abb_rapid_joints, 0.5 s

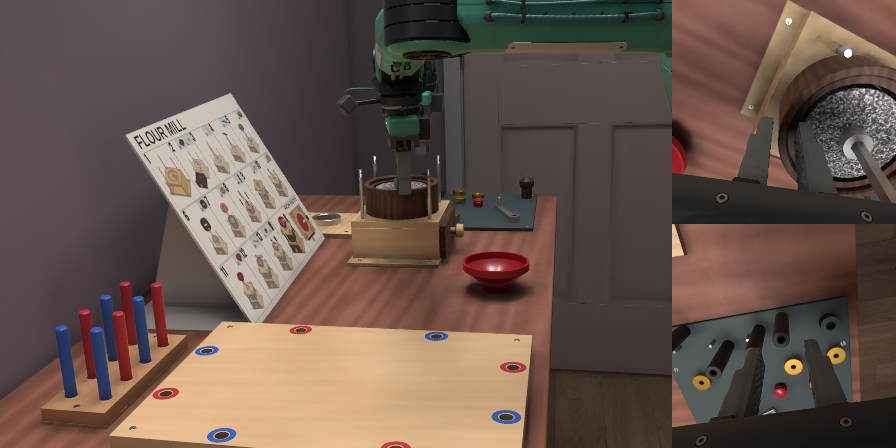R joints 93 60 -104 100 -90 79 -140, 582 -375 925, 0 0 -100, -1 -100 0, 34. L joints 94 17 -104 95 -87 77 -88, 559 -5 932, 0 -1 -100, 25 -97 1, 19. Torso joints 640. Base. Camera 317 1379 1253, 24 -93 -26, -97 -24 -6
T_ROB_R: MoveAbsJ [93.3,60.5,-103.8,99.9,-90.3,78.9,-140.1], vmax, fine, tool0;
T_ROB_R: g_MoveTo 33.8;
T_ROB_L: MoveAbsJ [94.1,16.8,-103.6,95.3,-87.2,76.7,-88.0], vmax, fine, tool0;
T_ROB_L: g_MoveTo 19.1;
Set_torso [639.6];
Set_base [0.0,0.0,0.0];

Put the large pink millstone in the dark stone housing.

T_ROB_R: MoveAbsJ [93.3,60.4,-103.8,99.9,-90.3,79.0,-140.1], vmax, fine, tool0;
T_ROB_L: MoveAbsJ [97.1,20.3,-103.2,97.7,-84.3,77.7,-79.3], vmax, fine, tool0;
Set_base [0.1,0.0,0.0];
